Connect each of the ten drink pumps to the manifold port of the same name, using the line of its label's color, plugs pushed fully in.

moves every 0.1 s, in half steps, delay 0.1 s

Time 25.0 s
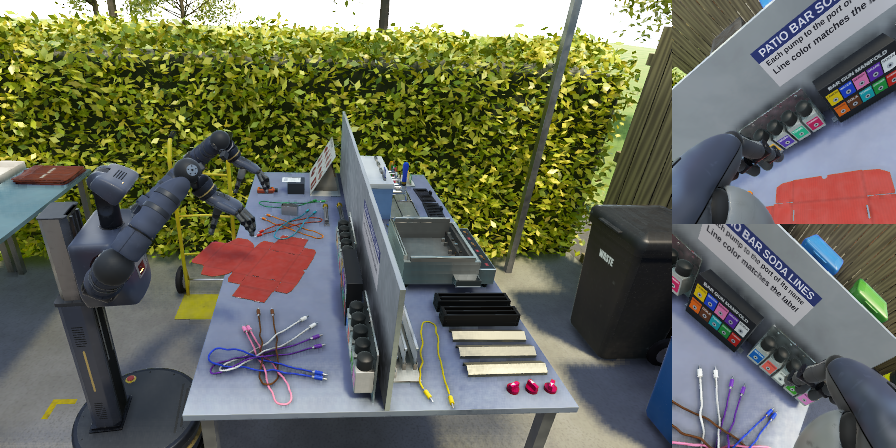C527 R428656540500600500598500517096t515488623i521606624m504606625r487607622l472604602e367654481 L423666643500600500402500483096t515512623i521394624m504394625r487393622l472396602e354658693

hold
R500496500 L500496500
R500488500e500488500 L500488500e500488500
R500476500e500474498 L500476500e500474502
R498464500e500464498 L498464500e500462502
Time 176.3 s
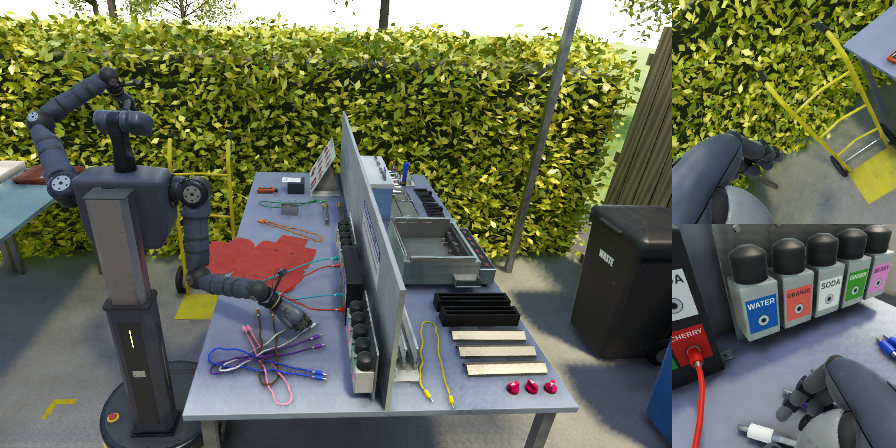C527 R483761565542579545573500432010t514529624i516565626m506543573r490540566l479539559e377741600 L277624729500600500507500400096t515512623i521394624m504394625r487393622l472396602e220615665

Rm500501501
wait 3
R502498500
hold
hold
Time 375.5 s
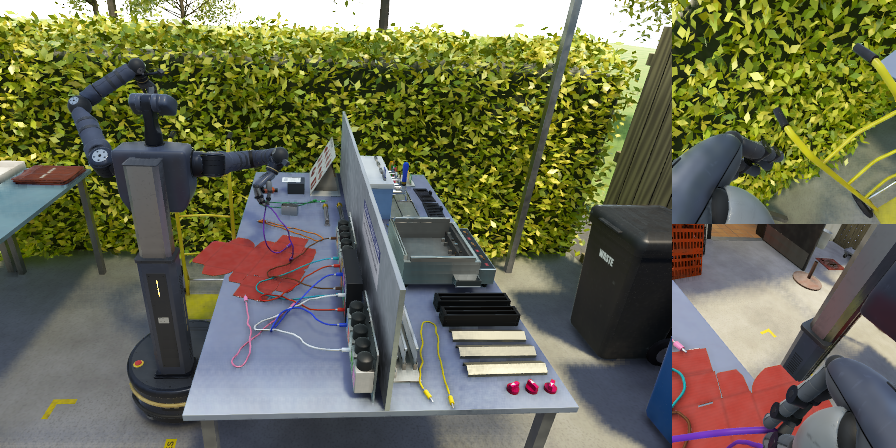C527 R428700690513597479414501450000t517537625i525553626m508550626r490543556l478542551e400680774 L272624808500600500507500400096t515512623i521394624m504394625r487393622l472396602e215616744

R469570444506522503500
R471572446504520503500
R470574450502516502500
R473580457498510500500
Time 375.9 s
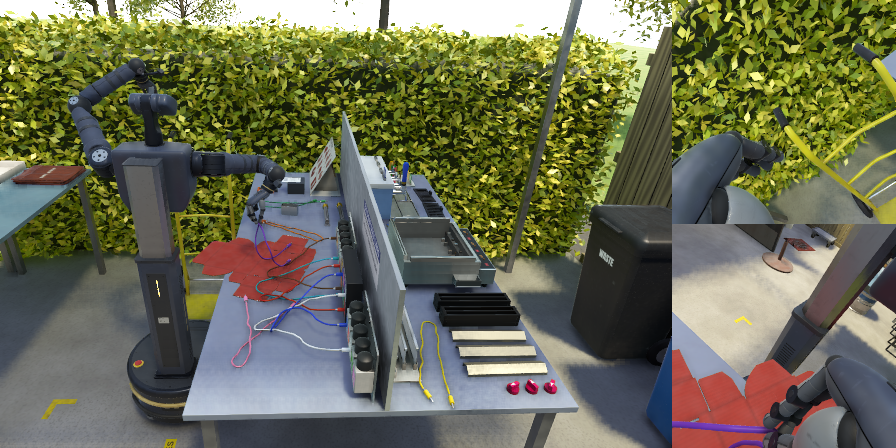C527 R421717677507598482406500466000t517537625i525553626m508550626r490543556l478542551e412684768 L272624808500600500507500400096t515512623i521394624m504394625r487393622l472396602e215616744

R476584463494504497500
R478584466492500499500
R479586468492498499500e492542486
R479588468492496497500e480556484
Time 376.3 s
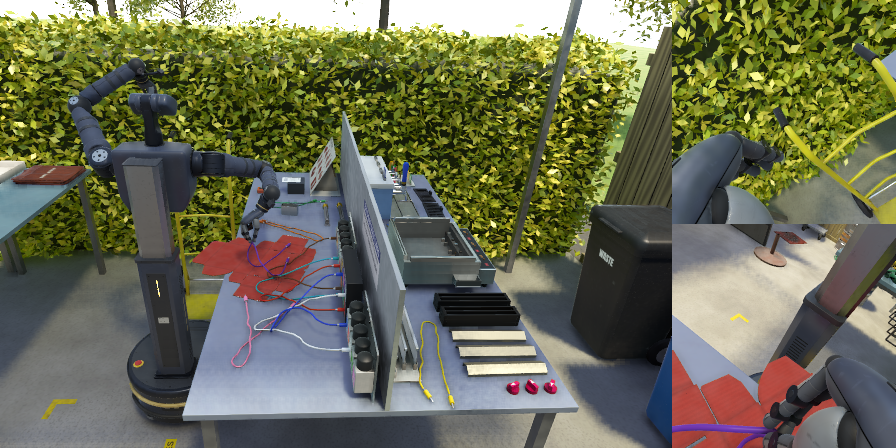C527 R415737667506597478404500472000t517537625i525553626m508550626r490543556l478542551e415690763 L272624808500600500507500400096t515512623i521394624m504394625r487393622l472396602e215616744

R480586466490496496500e479556482
R481580468490498498500
R482574475494500499500
R489560484496500499500
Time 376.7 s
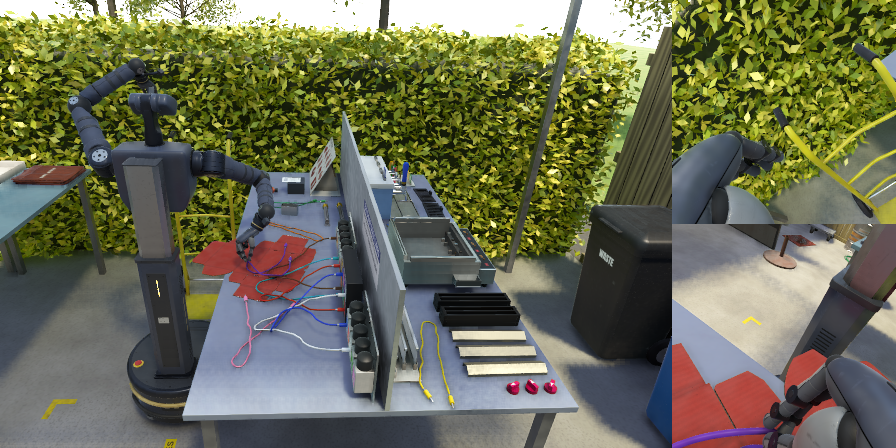C527 R411757659509596472405500470000t517537625i525552626m508550626r490543556l478542551e412702759 L272624808500600500507500400096t515512623i521394624m504394625r487393622l472396602e215616744

R495542493e481528491
R498524500
hold
hold
